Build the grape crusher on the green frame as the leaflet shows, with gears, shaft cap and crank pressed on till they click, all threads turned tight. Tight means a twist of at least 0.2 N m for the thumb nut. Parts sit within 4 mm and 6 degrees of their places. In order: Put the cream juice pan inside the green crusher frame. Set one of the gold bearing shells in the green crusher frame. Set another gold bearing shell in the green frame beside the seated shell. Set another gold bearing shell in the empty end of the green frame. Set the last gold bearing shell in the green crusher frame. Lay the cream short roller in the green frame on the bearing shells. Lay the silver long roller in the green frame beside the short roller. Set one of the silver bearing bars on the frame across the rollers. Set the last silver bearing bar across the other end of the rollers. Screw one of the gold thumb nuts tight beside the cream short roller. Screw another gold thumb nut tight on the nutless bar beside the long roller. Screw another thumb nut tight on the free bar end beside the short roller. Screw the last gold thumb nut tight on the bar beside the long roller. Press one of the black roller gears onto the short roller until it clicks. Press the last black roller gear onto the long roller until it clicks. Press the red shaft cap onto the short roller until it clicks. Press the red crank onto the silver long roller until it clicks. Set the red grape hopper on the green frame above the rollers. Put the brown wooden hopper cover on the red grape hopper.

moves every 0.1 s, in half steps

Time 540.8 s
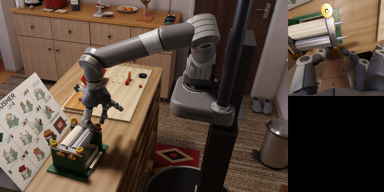C532 R456684484500600500543500590038t500468676i530622660m500529678r470625657e549582479

R500498500499390502500
R500498500500392500500
R499498502500392500500e484464546
R500500500500392500500
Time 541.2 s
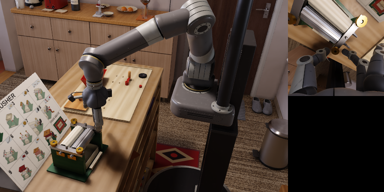C532 R456684484500600500461500592037t500468676i530622660m500529678r470625657e545572490

R501500498500392500500
R498498499500392500500
R498498499500392500500
R500500500500392500500e485484537
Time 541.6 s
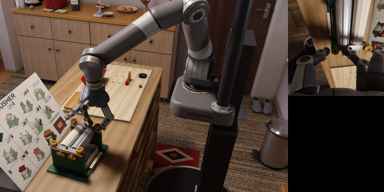C532 R456684483500600500405500531037t500468676i530622660m500529678r470625657e541567500

R501500498498392499500
R501500498498392499500
R500498500500392500500e487490530
R500500500500392500500
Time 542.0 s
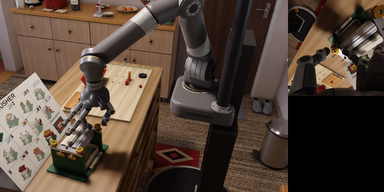C532 R456684483500600500409500459037t500468676i530622660m500529678r470625657e537564508

R501500498500394500500
R502500501500396500500
R502500501500396500500e492494521
R500500500500396500500
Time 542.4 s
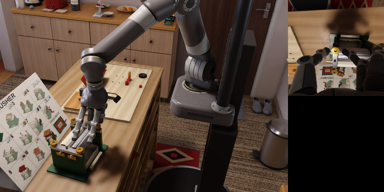C532 R456684483500600500468500405037t500468676i530622660m500529678r470625657e535562514

R501500498500398500500
R502502501500398500500
R501504503500412500500e492498514
R502504501500430500500
